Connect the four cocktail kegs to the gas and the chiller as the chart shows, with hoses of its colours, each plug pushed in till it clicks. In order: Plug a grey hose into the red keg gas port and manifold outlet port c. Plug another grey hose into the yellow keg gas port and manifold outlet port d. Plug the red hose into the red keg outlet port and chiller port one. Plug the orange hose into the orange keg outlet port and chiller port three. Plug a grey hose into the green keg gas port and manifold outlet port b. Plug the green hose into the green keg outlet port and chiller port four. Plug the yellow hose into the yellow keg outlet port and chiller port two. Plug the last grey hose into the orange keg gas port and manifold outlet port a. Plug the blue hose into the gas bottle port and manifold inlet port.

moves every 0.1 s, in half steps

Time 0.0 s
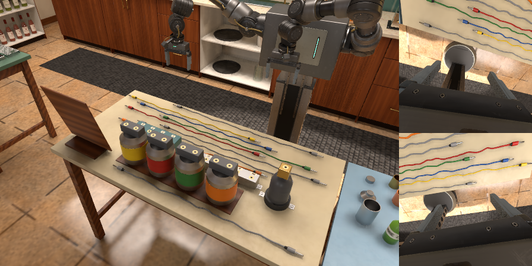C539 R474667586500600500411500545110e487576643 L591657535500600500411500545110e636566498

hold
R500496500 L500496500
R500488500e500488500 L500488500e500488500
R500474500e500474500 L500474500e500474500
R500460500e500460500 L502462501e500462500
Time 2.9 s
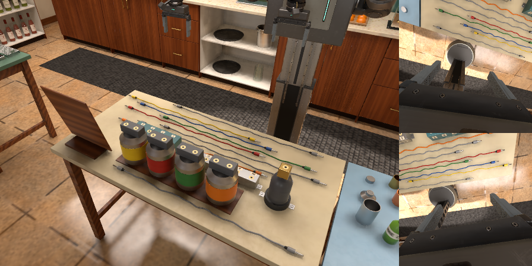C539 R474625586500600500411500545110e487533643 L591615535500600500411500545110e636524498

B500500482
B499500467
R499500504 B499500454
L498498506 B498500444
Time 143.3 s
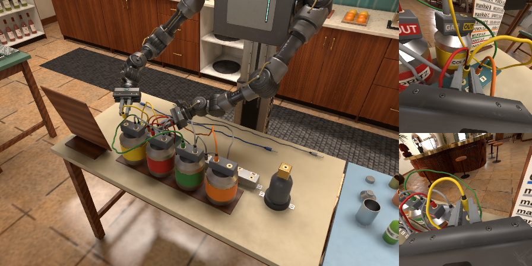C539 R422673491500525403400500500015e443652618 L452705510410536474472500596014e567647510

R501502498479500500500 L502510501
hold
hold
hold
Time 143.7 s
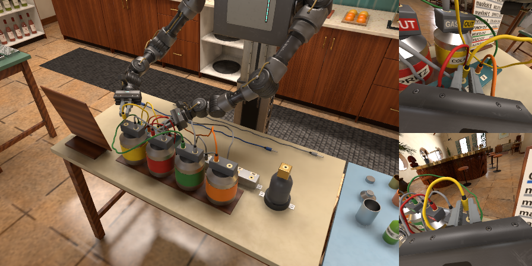C539 R422674491500516401400500500015e446655618 L452707510410536474473500596014e566648511

hold
hold
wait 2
R503498500
hold
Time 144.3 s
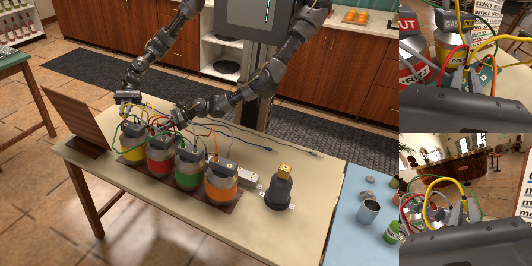C539 R423674491500516401400500500015e446655618 L452707510410536474473500596014e566648511

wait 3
L501500498500500500500
L501508498500502500500
R500502500 L501518498500504500500
R500506500 L501528498500506500500
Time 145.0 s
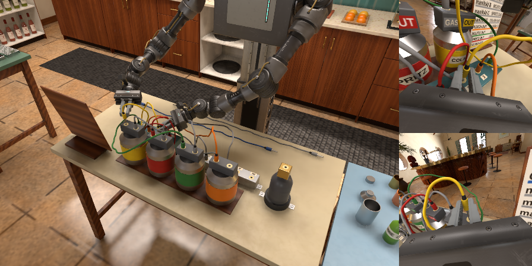C539 R423674491500516401400500500015e446655618 L452708510410535476474500597014e566648512

R500508500 L501536498
R501508498 L501542498
R498508499 L501544498500502497500e483506538
R497508497 L501536498
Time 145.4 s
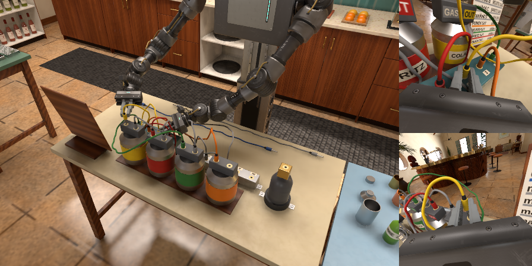C539 R423675491500516401400500500015e447655618 L453712510408534478476500597015e565650518

R497508497 L501524498
R495508496 L501514498
R495508496 L501502498
L501500498
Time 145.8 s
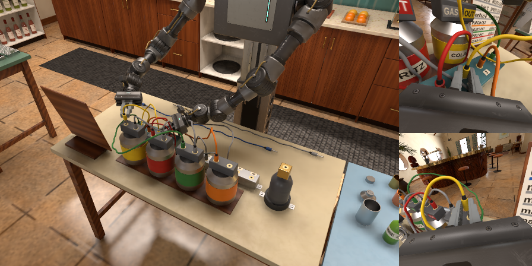C539 R423675491500515401400500500015e447655618 L452712510409534478477500597014e565650516

hold
L501500498
hold
hold
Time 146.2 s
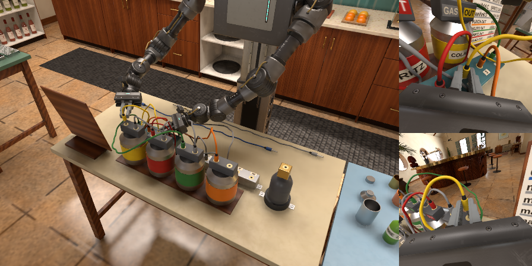C539 R423676491500515401400500500015e447655617 L452712510409535479477500597014e565649515

R502506504
R502508504
R502512507503500500500
R501516508506500500500
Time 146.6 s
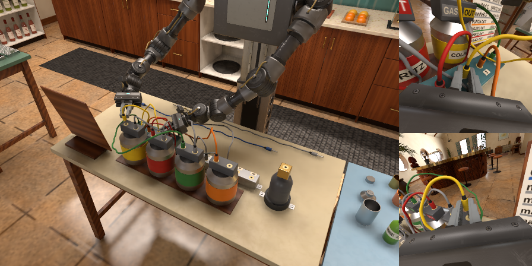C539 R423676491500514401400500500015e447655617 L452712510409535479477500597014e565649515

R502522510511500499500
R502528510517500499500
R502528510518500500500
R502524510517500499500
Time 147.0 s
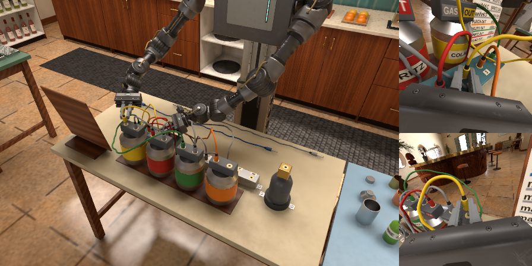C539 R423678491500519402400500500015e447655617 L452712510409535479477500597014e565649515

R502530510511500499500
R502538507506500500500
R503544505
R503544503
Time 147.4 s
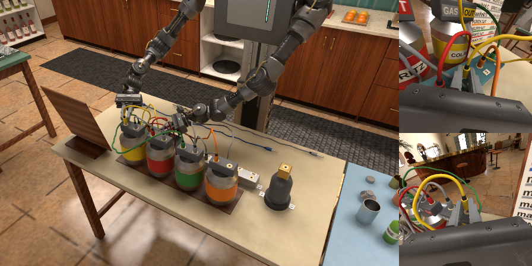C539 R422680492499519402400499501014e447655617 L452712510409535478477500597014e564649516

R503542500
hold
R501510498
R501498498
